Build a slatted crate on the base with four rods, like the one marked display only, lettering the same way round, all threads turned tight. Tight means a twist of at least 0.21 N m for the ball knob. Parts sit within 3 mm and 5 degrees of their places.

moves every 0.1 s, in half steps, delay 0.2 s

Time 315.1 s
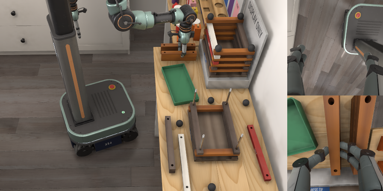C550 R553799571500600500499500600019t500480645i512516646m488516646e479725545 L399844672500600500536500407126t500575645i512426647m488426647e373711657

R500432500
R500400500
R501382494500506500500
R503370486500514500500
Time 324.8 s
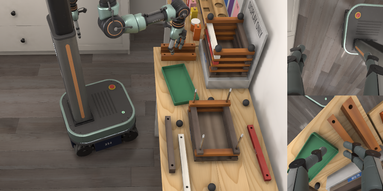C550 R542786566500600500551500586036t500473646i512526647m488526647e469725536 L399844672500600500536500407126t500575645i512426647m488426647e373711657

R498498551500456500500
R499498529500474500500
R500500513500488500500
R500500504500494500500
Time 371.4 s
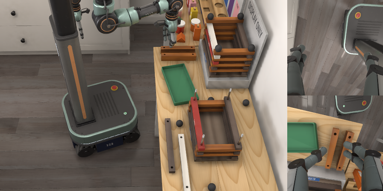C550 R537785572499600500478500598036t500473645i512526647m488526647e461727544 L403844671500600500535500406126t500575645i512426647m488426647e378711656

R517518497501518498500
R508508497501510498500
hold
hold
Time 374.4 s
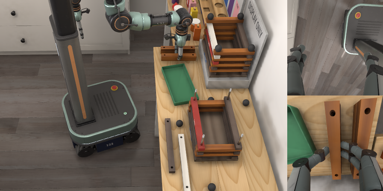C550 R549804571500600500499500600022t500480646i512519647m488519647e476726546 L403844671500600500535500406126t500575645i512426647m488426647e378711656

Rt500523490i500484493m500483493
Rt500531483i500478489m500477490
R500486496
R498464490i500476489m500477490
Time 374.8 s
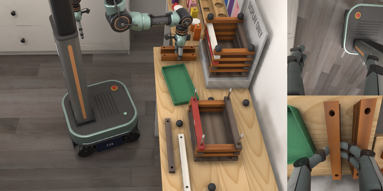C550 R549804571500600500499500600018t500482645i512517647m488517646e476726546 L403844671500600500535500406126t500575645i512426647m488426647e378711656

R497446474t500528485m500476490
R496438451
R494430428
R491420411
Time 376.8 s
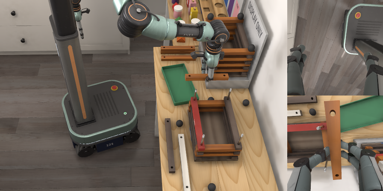C550 R569760491499600501498499600017t500483645i512517647m488517646e493679482 L403843671500600500535500406126t500575645i512426647m488426647e378711656

hold
hold
hold
hold
hold
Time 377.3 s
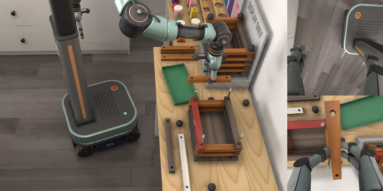C550 R571760489500600500498500600017t500483645i512517647m488517646e494681483 L403844671500600500535500406126t500575645i512426647m488426647e378711656

hold
R498496504
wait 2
R501498498
R511502483503502499500
R521506468
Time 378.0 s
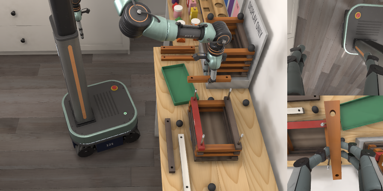C550 R571760489500600500498500600017t500483645i512517647m488517646e494681483 L403844671500600500535500406126t500575645i512426647m488426647e378711656

R522510466503502499500
R519514471
R510516485502500501500
R502514496
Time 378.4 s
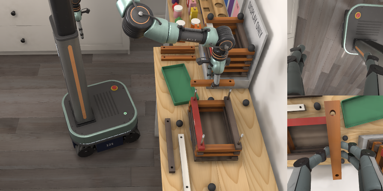C550 R574761484500600502499498600017t500483645i512517647m488517646e497684486 L403844671500600500535500406126t500575645i512426647m488426647e378711656

R497512501
R496514503
R499514502
R499514502
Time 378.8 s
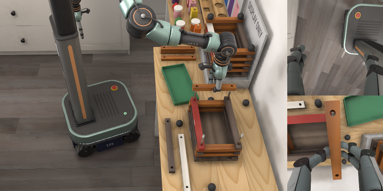C550 R575765482499600503499497600017t500483645i512517647m488517646e499688490 L403844671500600500535500406126t500575645i512426647m488426647e378711656

R499512502
R499512502
R499506502
hold
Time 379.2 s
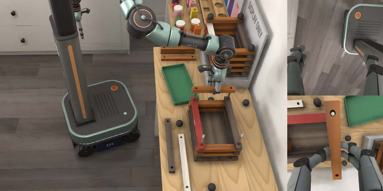C550 R575768482499600503499497600017t500483645i512517647m488517646e499690491 L403844671500600500535500406126t500575645i512426647m488426647e378711656

hold
R496498503t500527487m500475489
R496500504
R499498502
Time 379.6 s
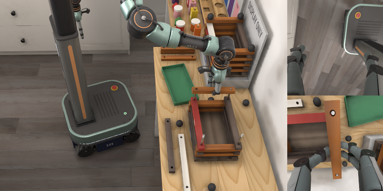C550 R575769482499600503499497600017t500483645i512517647m488518646e500691492 L403844671500600500535500406126t500575645i512426647m488426647e378711656

R501498498
hold
R497496501
hold
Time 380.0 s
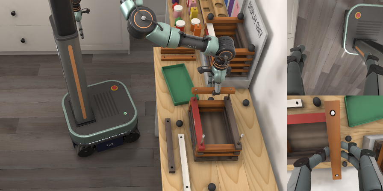C550 R575770482499600503499497600018t500483645i512517647m488517646e500691492 L403844671500600500535500406126t500575645i512426647m488426647e378711656

hold
R499498502
hold
R499500502
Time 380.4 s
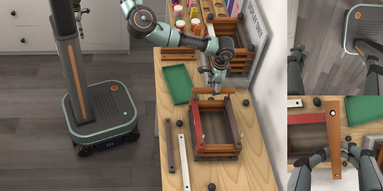C550 R575770482499600503499497600018t500483645i512517647m488517646e500691492 L403844671500600500535500406126t500575645i512426647m488426647e378711656

R499514502
R499532502
R497548501
R499550502
R499542502
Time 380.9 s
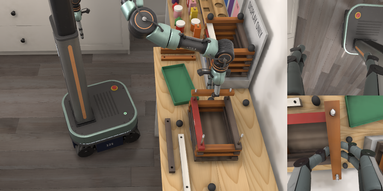C550 R575774482499600503499497600018t500483645i512517647m488517646e500693494 L403844671500600500535500406126t500575645i512426647m488426647e378711656

R499526502
R497512501498500499500
hold
hold
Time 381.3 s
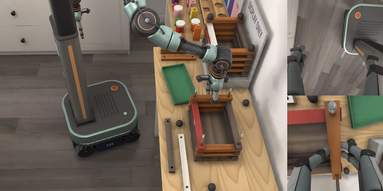C550 R575782482499600503499497600018t500482645i512517647m488517646e503697499 L403844671500600500535500406126t500575645i512426647m488426647e378711656

Rt500521490i500481492m500481492
R499498502498500499500t500508498i500493498m500493498
Rt500499500i500501500m500501500
R499496502500500500500t500498500i500502500m500502500
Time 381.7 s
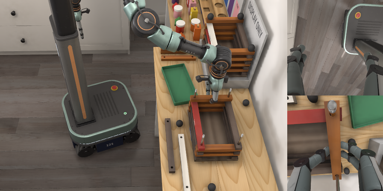C550 R575782482500600502499498600018t500482645i512517647m488517646e503697500 L403844671500600500535500406126t500575645i512426647m488426647e378711656

Rt500497500i500503500m500503500
R499494502t500497500i500504500m500504500
R499480502t500494500i500507500m500506500
R497464505
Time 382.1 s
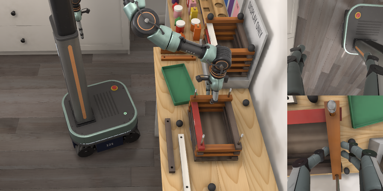C550 R575782482500600502499498600024t500479645i512520647m488520647e503697500 L403844671500600500535500406126t500575645i512426647m488426647e378711656

R492462521
R484472541i500501500
R476488564t500499500
R470500586
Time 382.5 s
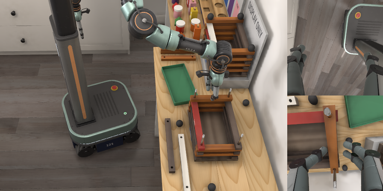C550 R575777485500600502499498600035t500473646i512526647m488525647e500695496 L403844671500600500535500406126t500575645i512426647m488426647e378711656

R466508604
R464510616
R461510621500500500500
R462510620
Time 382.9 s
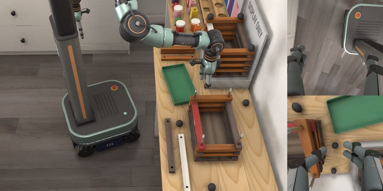C550 R569777503500600502499498600036t500473646i512526647m488526647e493697494 L403844671500600500535500406126t500575645i512426647m488426647e378711656

R461510621
R461510621
R461510617499500502500
R463510618
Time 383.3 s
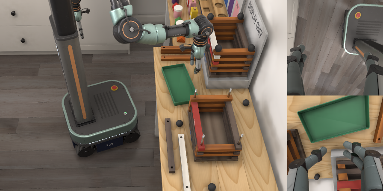C550 R560780530500600501499499600036t500473646i512526647m488526647e485710505 L403844671500600500535500406126t500575645i512426647m488426647e378711656

R463510618
R462512620
R462520620498500499500
R463528613
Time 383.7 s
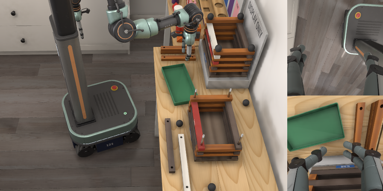C550 R553782552500600501499499600036t500473646i512526647m488526647e481719519 L403844671500600500535500406126t500575645i512426647m488426647e378711656

R463534609
R469532596
R476524573
R485516548
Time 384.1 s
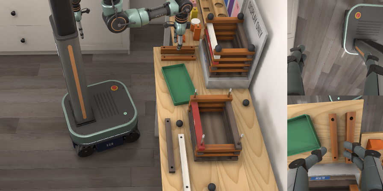C550 R545789577500600500499500600036t500473646i512526647m488526647e471727550 L403844671500600500535500406126t500575645i512426647m488426647e378711656

R491510527
R495506513
hold
hold
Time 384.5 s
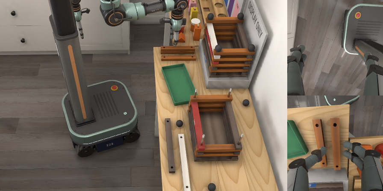C550 R543791584500600500499500600036t500473646i512526647m488526647e469727556 L403844671500600500535500406126t500575645i512426647m488426647e378711656

hold
hold
hold
R499500497
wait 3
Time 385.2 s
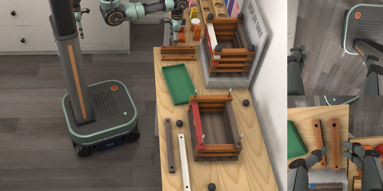C550 R543791585500600500499500600036t500473646i512526647m488526647e469727557 L403844671500600500535500406126t500575645i512426647m488426647e378711656

R513512500
R527526500
R530538499
R523546498
R512544499
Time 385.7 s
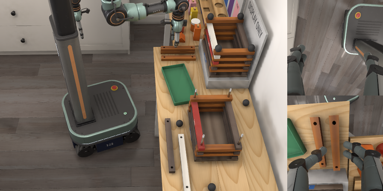C550 R545794585500600500499500600036t500473646i512526647m488526647e472727557 L403844671500600500535500406126t500575645i512426647m488426647e378711656

R504536500
R498520499
R498506499
hold
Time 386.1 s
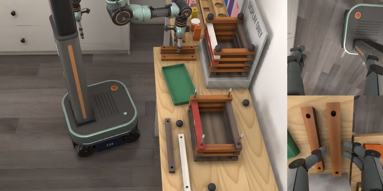C550 R549804585500600500499500600036t500473646i512526647m488526647e477726557 L403844671500600500535500406126t500575645i512426647m488426647e378711656

hold
Rt500504500i500495500m500496500
Rt500505500i500494500m500495500
Rt500505500i500494500m500495500
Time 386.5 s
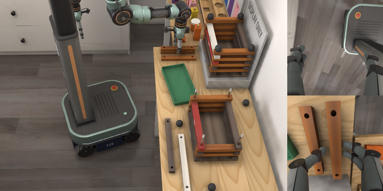C550 R548804585500600500499500600035t500474646i512525647m488525647e476726557 L403844671500600500535500406126t500575645i512426647m488426647e378711656

Rt500505500i500494500m500495500
Rt500505500i500494500m500495500
Rt500505500i500494500m500495500
Rt500500499i500499500m500498500
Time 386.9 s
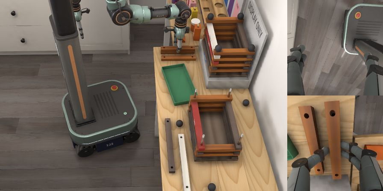C550 R548804585500600500499500600022t500480646i512518647m488519647e476726557 L403844671500600500535500406126t500575645i512426647m488426647e378711656

Rt500511495i500491496m500492497
Rt500523490i500482492m500483493
Rt500530485i500476489m500477490
R500496500
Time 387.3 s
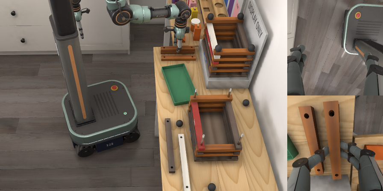C550 R548804585500600500499500600019t500481645i512517647m488517646e476726557 L403844671500600500535500406126t500575645i512426647m488426647e378711656

R499478497i500476489m500477490
R496456491
R490434475
R485422459
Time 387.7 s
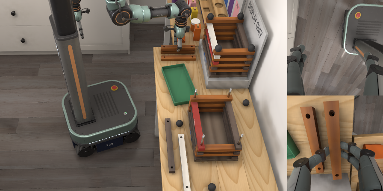C550 R548800584500600500499500600018t500482645i512517647m488517646e475726556 L403844671500600500535500406126t500575645i512426647m488426647e378711656

R481408444
R478402437
R478398433
R477400435
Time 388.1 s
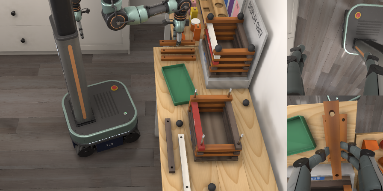C550 R545784575500600500499500600018t500482645i512517647m488517646e471727549 L403844671500600500535500406126t500575645i512426647m488426647e378711656

R478396433
R480398434
R488404436
R498410441
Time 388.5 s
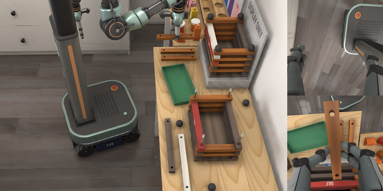C550 R541763562501600500499500600018t500482645i512517647m488517646e471724530 L403844671500600500535500406126t500575645i512426647m488426647e378711656

R525416446499500502500
R557426453
R589448466
R607470480
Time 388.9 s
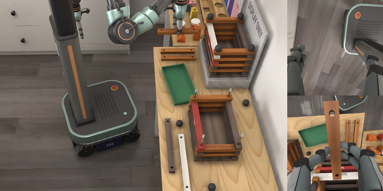C550 R543745550500600500499500600018t500482645i512517647m488517646e482709503 L403844671500600500535500406126t500575645i512426647m488426647e378711656

R614488492
R609496497
R587500501
R560500501
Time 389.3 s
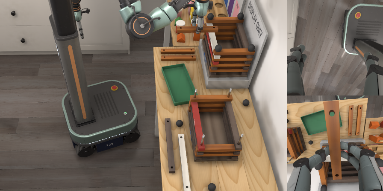C550 R564740546499600500499500600018t500482645i512517647m488517646e498706506 L403844671500600500535500406126t500575645i512426647m488426647e378711656

R531500500
hold
hold
hold
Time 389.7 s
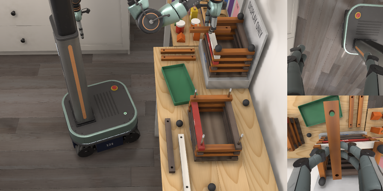C550 R576740546499600500499500600018t500482645i512517647m488517646e507708517 L403844671500600500535500406126t500575645i512426647m488426647e378711656

hold
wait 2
R499498502
hold
hold
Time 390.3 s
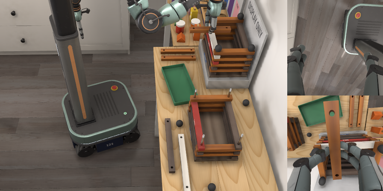C550 R576740546500600500499500600018t500482645i512517647m488517646e507708517 L403844671500600500535500406126t500575645i512426647m488426647e378711656

hold
B501494494
B502483483
B504468469
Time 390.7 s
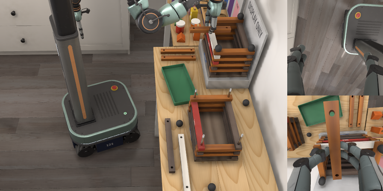C550 R576740546500600500499500600018t500482645i512517647m488517646e507708518 L403844671500600500535500406126t500575645i512426647m488426647e378711656

B505455457
B507443447
B507437441
B507437440
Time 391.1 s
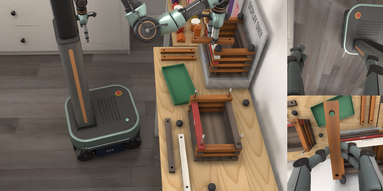C550 R576739521500600499508501600018t500482645i512517647m488517646e505708502 L416844661500600500525500403126t500575645i512426647m488426647e387711650

B506440442
B505447447
B504457457
B503469469
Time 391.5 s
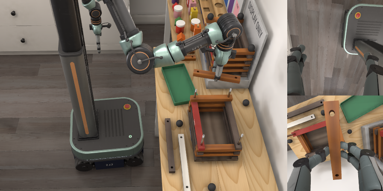C550 R572741471499600500525500597018t500482645i512517647m488517646e498708467 L438843637500600501509501400126t500575645i512426647m488426647e407711632

B502483483
hold
L499502506
hold
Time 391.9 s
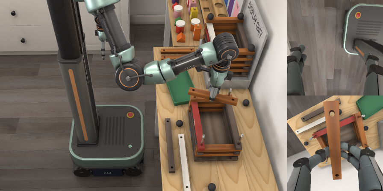C550 R566741450500600500533500595018t500482645i512517647m488517646e491708448 L445843626500600501501501400126t500575645i512426647m488426647e417712622

hold
hold
hold
hold
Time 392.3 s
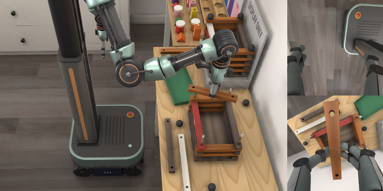C550 R566740453500600500532500595018t500482645i512517647m488517646e491708449 L445844628500600500501500400126t500575645i512426647m488426647e416711622

hold
hold
hold
R501510490500494500500
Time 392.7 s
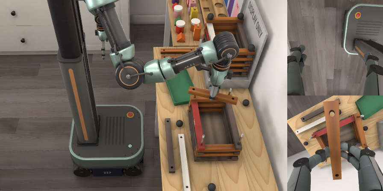C550 R566740452500600500532500595018t500482645i512517647m488517646e491708448 L445844627500600500501500400126t500575645i512426647m488426647e416711622

R507526473500486500500
R512546453500476500500
R517558444500470500500
R518564438500466500500
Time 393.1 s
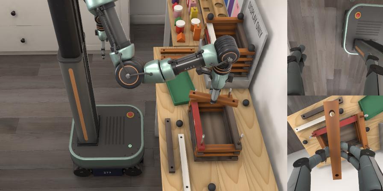C550 R567745447499600500524500597018t500482645i512517647m488517646e491707448 L445844627500600500501500400126t500575645i512426647m488426647e416711622

R517558444500468498500
R511544457498476498500
R507528473498484498500
R504514486
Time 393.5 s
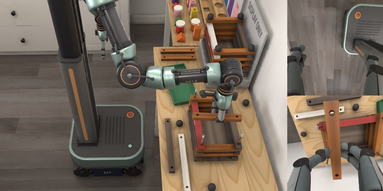C550 R571757436499600501504499600018t500482645i512517647m488517646e493706447 L445844627500600500501500400126t500575645i512426647m488426647e416711622

R501506492500496500500t500527486m500476489
hold
hold
hold
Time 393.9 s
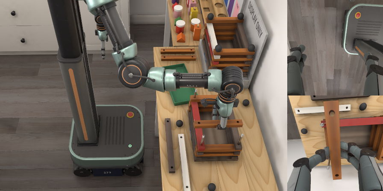C550 R572760433499600500498500600018t500482645i512516647m488517646e494706447 L445844627500600500501500400126t500575645i512426647m488426647e416711622

hold
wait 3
R510500483
R522504467502502498500
R525510463
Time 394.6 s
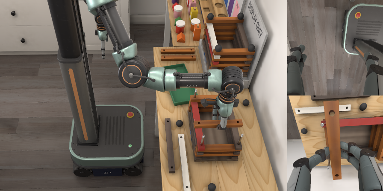C550 R572760433499600500498500600018t500482645i512516647m488517646e494706447 L445844627500600500501500400126t500575645i512426647m488426647e416711622

R520514472
R510514485502500500500
R502512496
R498514502
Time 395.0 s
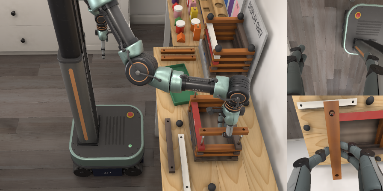C550 R577763426500600502499498600018t500482645i512516647m488517646e500703448 L445844627500600500501500400126t500575645i512426647m488426647e416711622

R498514502
R498514502
R498514502
R498514502
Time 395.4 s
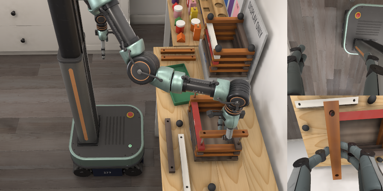C550 R577766426499600502499498600018t500482645i512516647m488517646e501703449 L445844627500600500501500400126t500575645i512426647m488426647e416711622

R498512502
hold
hold
hold
